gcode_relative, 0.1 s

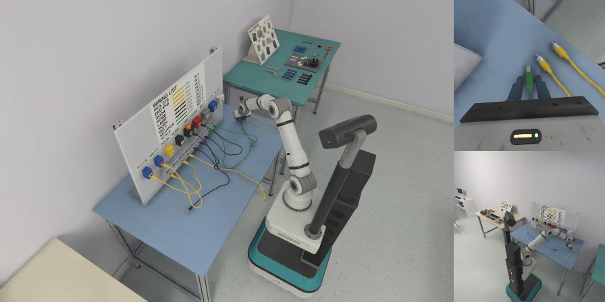R 631 -400 20, 33 -33 -88, -71 -70 0, 27. Base. Camera -20 948 1254, 34 -60 -72, -87 -49 0

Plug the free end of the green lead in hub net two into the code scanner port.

G91 G1 X0.3 Y0.0 Z-0.6
